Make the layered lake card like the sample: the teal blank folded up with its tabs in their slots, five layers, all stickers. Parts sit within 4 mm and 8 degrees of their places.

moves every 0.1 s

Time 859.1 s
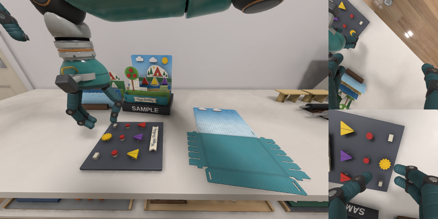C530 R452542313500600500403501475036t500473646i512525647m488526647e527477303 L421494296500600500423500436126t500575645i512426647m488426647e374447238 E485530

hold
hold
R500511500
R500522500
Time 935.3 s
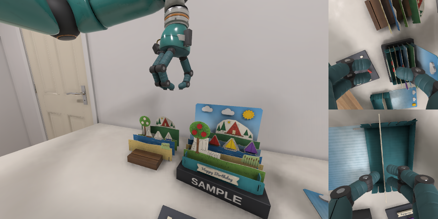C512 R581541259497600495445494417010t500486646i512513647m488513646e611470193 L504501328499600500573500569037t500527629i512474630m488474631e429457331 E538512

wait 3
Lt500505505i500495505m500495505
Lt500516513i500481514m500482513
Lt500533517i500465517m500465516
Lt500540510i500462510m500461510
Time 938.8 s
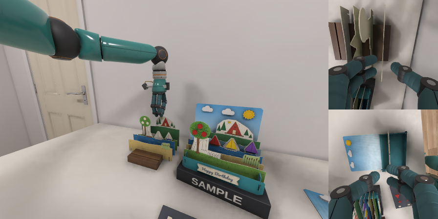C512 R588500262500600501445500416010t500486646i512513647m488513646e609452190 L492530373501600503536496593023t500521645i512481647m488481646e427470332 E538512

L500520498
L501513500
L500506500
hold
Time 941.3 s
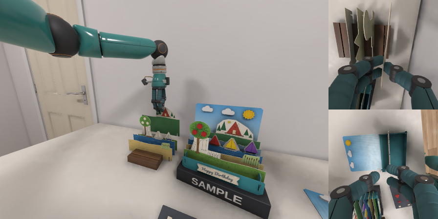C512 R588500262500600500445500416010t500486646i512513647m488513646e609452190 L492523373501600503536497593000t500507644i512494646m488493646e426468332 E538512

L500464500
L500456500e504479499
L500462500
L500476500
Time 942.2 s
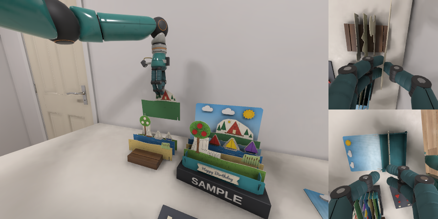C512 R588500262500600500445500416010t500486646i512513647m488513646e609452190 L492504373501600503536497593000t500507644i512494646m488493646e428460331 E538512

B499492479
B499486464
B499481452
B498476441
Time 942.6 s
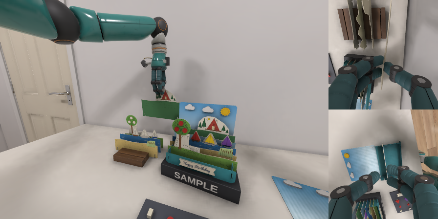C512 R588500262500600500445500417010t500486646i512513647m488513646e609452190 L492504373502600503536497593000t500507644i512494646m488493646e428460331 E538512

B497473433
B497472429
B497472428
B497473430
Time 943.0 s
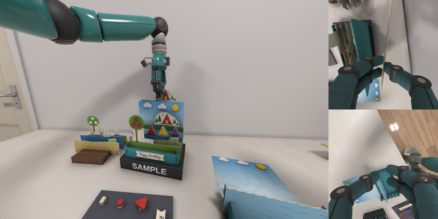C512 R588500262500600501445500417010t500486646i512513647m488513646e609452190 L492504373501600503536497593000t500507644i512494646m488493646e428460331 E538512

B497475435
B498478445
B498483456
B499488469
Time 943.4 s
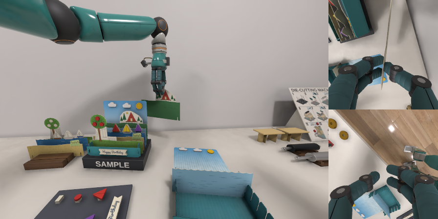C512 R588500262500600501445500416010t500486646i512513647m488513646e609452190 L492504373501600503536497593000t500507644i512494646m488493646e428460331 E538512

B500494483
hold
hold
hold
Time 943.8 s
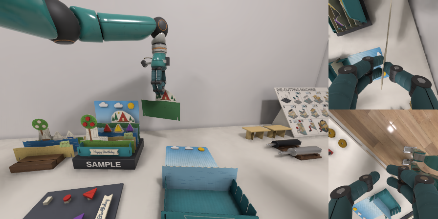C512 R588500262500600501445500416010t500486646i512513647m488513646e609452190 L492505373501600503536497593000t500507644i512494646m488493646e428460331 E538512

hold
hold
hold
hold
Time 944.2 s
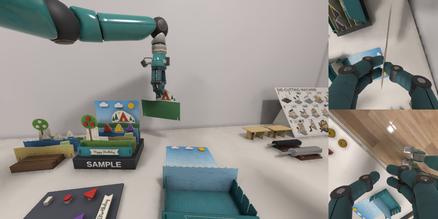C512 R588500262500600500445500417010t500486646i512513647m488513646e609452190 L492504373501600503536497593000t500507644i512494646m488493646e428460331 E538512

hold
E492509
E471533
E444565
E421591
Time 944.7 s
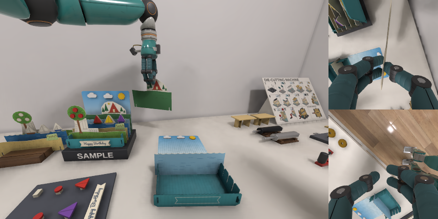C519 R584498271500600500454500411010t500486646i512513647m488513646e613449202 L477502372501600503527497596000t500507644i512494646m488493646e418457324 E532519

E414600
E425587
E451557
hold
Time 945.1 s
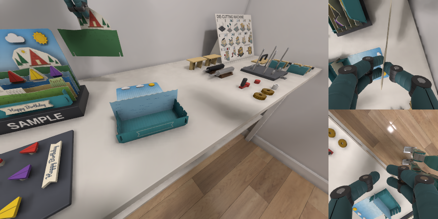C541 R566490300500600500485500401010t500486646i512513647m488513646e615442244 L432495361500600503494497600000t500507644i512494646m488493646e392450296 E513541

hold
hold
hold
hold
hold
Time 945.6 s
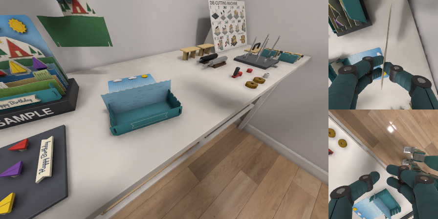C543 R564490303500600500488500401010t500486646i512513647m488513646e615441249 L428494359500600503491497600000t500507644i512494646m488493646e390449293 E511543

L514503490499497500500
L530506479498494499500
L539507473497492499500
L541508471497491499500
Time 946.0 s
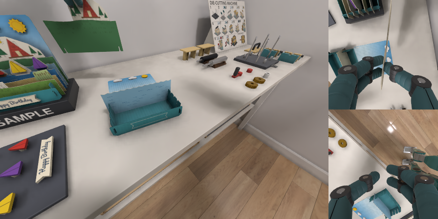C543 R564490303500600500488500401010t500486646i512513647m488513646e615441249 L441496350500600500482500598000t500507644i512494646m488493646e390450294 E511543

L542509470497490499500
L543509470496490498500e511502507
L543508470496491498500
L543508470496491499500
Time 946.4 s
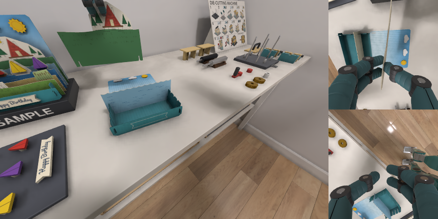C543 R564490303500600500488500401010t500486646i512513647m488513646e615441249 L460500337502600496468505595000t500507644i512494646m488493646e395452297 E511543

L542510470496491499500
L540512472497491499500
L531516478497493500500
L521519485498496500500
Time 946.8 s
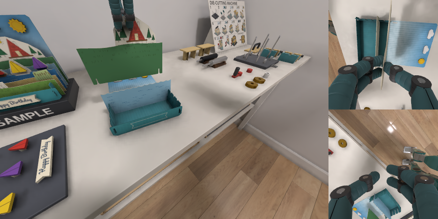C543 R564490303500600500488500401010t500486646i512513647m488513646e615441249 L475506326503600492457509590000t500507644i512494646m488493646e403455301 E511543

L511513493499498499500
L503504498
hold
hold
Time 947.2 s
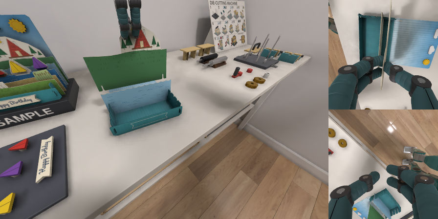C543 R564489303500600500488500401010t500486646i512513647m488513646e615441249 L477509324504600492456509590000t500507644i512494646m488493646e404457302 E511543

L502507499
L505514497e502503501
L504516497
L501513499
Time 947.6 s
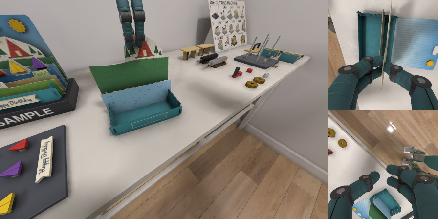C543 R564490303500600500488500401010t500486646i512513647m488513646e615441249 L478514324504600492456509589000t500507644i512494646m488493646e405459302 E511543

L500514500
L500515500
L500515500
L500514500
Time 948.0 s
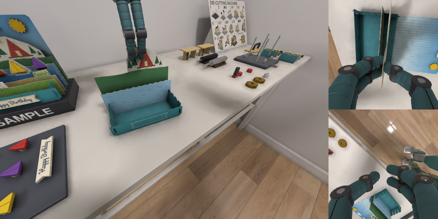C543 R564490303500600500488500401010t500486646i512513647m488513646e615441249 L478520324504600492456509590000t500507644i512494646m488493646e405462302 E511543

L500512500
L500510500
L500507500
L500505500
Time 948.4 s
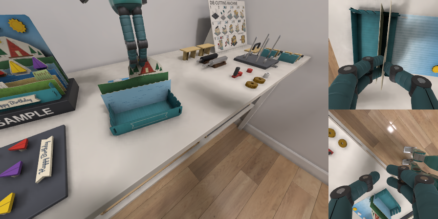C543 R564489303500600500488500401010t500486646i512513647m488513646e615441249 L478524324504600492456509590000t500507644i512494646m488493646e405464302 E511543

L500503500
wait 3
Lt500493497i500506498m500505498
Lt500499500i500501500m500501500
Lt500501500i500499500m500498500
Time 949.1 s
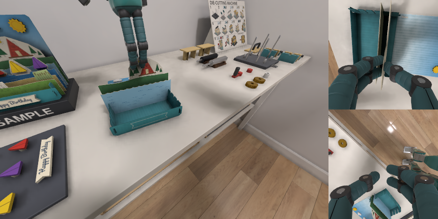C543 R564490303500600500488500401010t500486646i512513647m488513646e615441249 L478525324504600492456509590000t500508645i512494647m488493646e405465302 E511543

Lt500503500i500497500m500497500
Lt500504499i500496499m500496499
hold
Lt500503500i500496500m500497500
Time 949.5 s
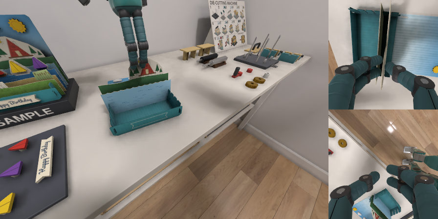C543 R564490303500600500488500401010t500486646i512513647m488513646e615441249 L478525324504600492456509590005t500512644i512490646m488489646e405465302 E511543

Lt500502501m500498501
L500497500t500502501i500497500
L499492501m500499501
L499483502i500499500
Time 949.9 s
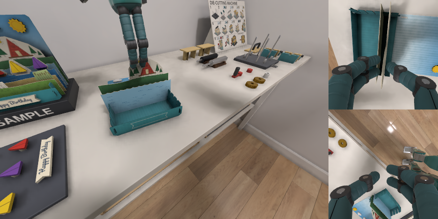C543 R564490303500600500488500401010t500486646i512513647m488513646e615441249 L478523324504600492456509590010t500514645i512487646m488487647e405464302 E511543

L499475502
L499477502
L500489501
L500497500
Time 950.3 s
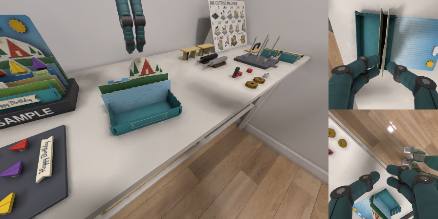C543 R564489303500600500488500401010t500486646i512513647m488513646e615441249 L478515324504600492456509590010t500514645i512487646m488487647e405460302 E511543

hold
hold
Lt500503501i500497501m500497501
Lt500518505i500483505m500482504
Lt500538506i500461505m500461505
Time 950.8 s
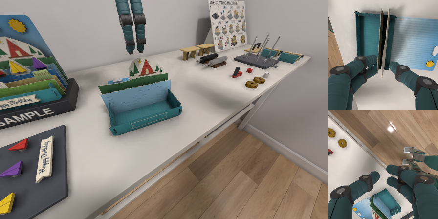C543 R564490303500600500488500401010t500486646i512513647m488513646e615441249 L478515324504600492456509590030t500524649i512477650m488477650e405460302 E511543

Lt500548501i500453501m500450500
Lt500542496i500456495m500459496
Lm500473494
Lt500513496m500487496
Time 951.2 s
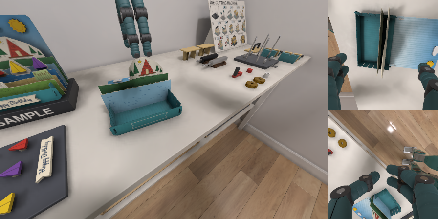C543 R564489303500600500488500401010t500486646i512513647m488513646e615441249 L478515324504600492456509590125t500571647i512429648m488429648e405460302 E511543

hold
hold
Rt500497501i500503501m500503501
Rt500482505i500517504m500518505
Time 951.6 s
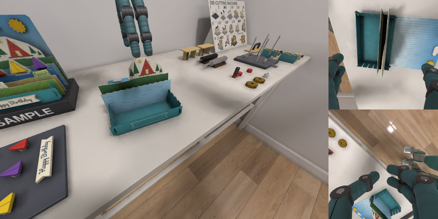C543 R564489303500600500488500401014t500484646i512515648m488515647e615441249 L478515324504600492456509590126t500575646i512426647m488426647e405460302 E511543

Rt500461506i500539505m500536505
Rt500451501i500550500m500550500
Rt500458495i500542495m500542496
Rt500473493i500527494m500528494
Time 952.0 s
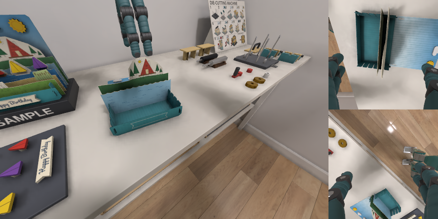C543 R564489303500600500488500401116t500432648i512565649m488565649e615441249 L478515324504600492456509590126t500575646i512426647m488426647e405460302 E511543

Ri500513496
Rm500506498
hold
R492505501501503500500t500509500i500492500m500491500 L498500504499494501500t500492500i500509500m500509500
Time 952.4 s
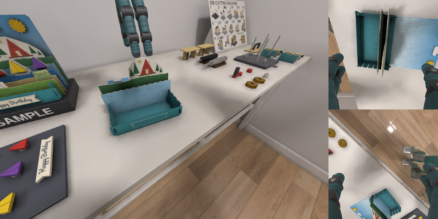C543 R563490303500600501487501401126t500424645i512573647m488573646e615441249 L478515325504600492455509589126t500575646i512427647m488427647e405460302 E511543

R477515502502508501500t500513500i500488500m500487500 L495500512499482502500t500488500i500512500m500512500
R465523503503513501500t500512500i500489500m500488500 L492501518499472502500t500489500i500511500m500511500
R459527503503516502500t500509500i500490500m500489500 L489501522499467503500t500491499i500511499m500511499e499495499
R456528503504516503500t500507500i500489500m500489500 L488500523499465503500t500493500i500511500m500511500
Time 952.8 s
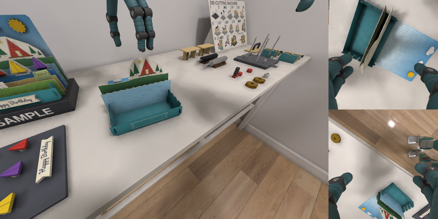C543 R548500304498600505468504405101t500440646i512559647m488557647e610445256 L474515333504600492422508562101t500561646i512443647m488443647e405460302 E511543

R456528503504516503500t500506500i500489500m500489500 L489499523499465503500t500494500i500512500m500511500
R456529504504517503500t500506500i500489500m500489500 L490501522499465503500t500494499i500512499m500512499
R455529504504517503500t500507500i500489498m500489495e475512525 L490500522500465503500t500493499i500512495m500512495
R455529504504517503500t500507500i500489493m500488491 L489501522500465503500t500492500i500512490m500512491
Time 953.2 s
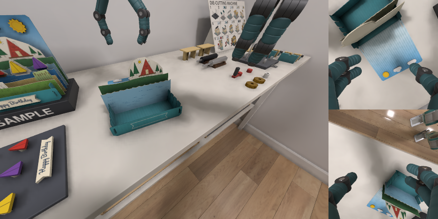C543 R528513306495599511445507416079t500447646i512544646m488542644e600450267 L469515342503600492401504513078t500553645i512458644m488458644e405459302 E511543

R456528503504517504500t500508500i500488488m500487485 L489504522499465503500t500492500i500513485m500514485
R456529503503517505500t500509496i500488486m500489488 L491509520499465503500t500491497i500511489m500512489
R456529504503516505500t500509493i500489490m500491493 L492515518500465503500t500491493i500509494m500509493e505503502
R456528504503516504500t500509490i500497495m500497498 L493518515500465503500t500491489i500503498m500502498e504504502
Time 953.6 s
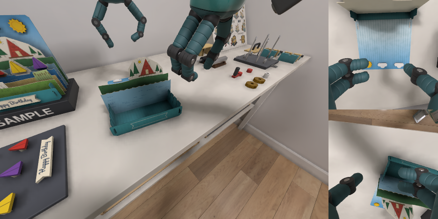C543 R508525307493598517426506433053t500459641i512529631m488529631e586459276 L465520351503600493408500461052t500541641i512472631m488472631e408460303 E511543

R456528504504516505500t500512487i500498499m500497500 L493519513499465502500t500488487i500503499m500502499e504507502
R456529503503516505500t500511490i500498500m500498500 L494521512499465502500t500489491
R456529503503516505500t500508494i500497500 L495522511500464503500t500494498i500501500
R461528503503515505500t500498504i500497499m500497499 L495523510500464503500t500502504i500504499m500504499
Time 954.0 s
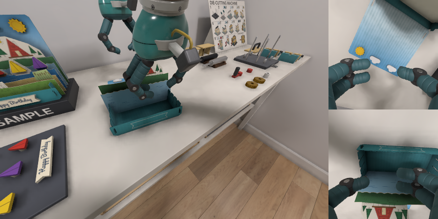C543 R489538309491597523412503453039t500471630i512527631m488527631e569469282 L463529356502600494441496419040t500530631i512473630m488473630e410464304 E511543

R470526503502511505500t500494504i500499500m500500499 L495523509500465502500t500503501i500501500m500501500
R481519502502507503500t500499499 L496523509500465502500t500499497
R493509500t500503496m500501500 L496523509499465503500t500497496
R499501500 L496522510499465502500e509508501
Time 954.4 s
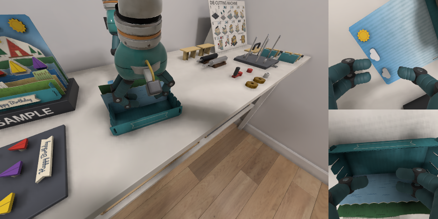C543 R482544309490596526408500461040t500469630i512527631m488526630e561475283 L461539360502600494490494401039t500530630i512475630m488474630e413469304 E511543

Rt500502499 L496523510500464502500t500498499
Rt500503500 L495521509500467502500t500498500i500499500
L496518507500473502500
L498512505500481501500
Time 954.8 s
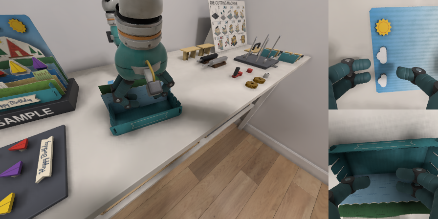C543 R482544309489596526408500461037t500472630i512527631m488526630e561475283 L459548364502600495535494407037t500528630i512474630m488474630e417474305 E511543

L499505502500491500500
hold
L500500500
hold
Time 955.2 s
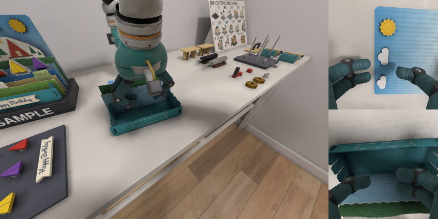C543 R482544309489596526408500461037t500472630i512527631m488526630e561475283 L459548364502600495540494408037t500528630i512474630m488474630e417475305 E511543

hold
hold
R496511501 L500508500
R493522501 L500515500
R494528500499500500500 L499517500
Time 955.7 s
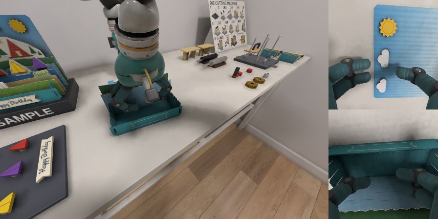C543 R480549309489596525408500461037t500472630i512527631m488526630e559478283 L459552364502600495540494408037t500528630i512474630m488474630e418477305 E511543

R497528501 L499514501
R498524500 L500512500
R500517499 L501510499
R502512500 L502506497
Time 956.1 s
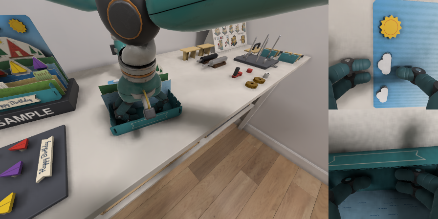C543 R479557310488596525408499461036t500473629i512525627m488526630e557484282 L459557364502600495539495408037t500528630i512474630m488474630e420480304 E511543

L502504495
Rt500499500i500503504 L502503494
Rt500501500i500501504m500498500 L502503494i500500501
Rt500504500i500499503m500496499 L503503493m500500501
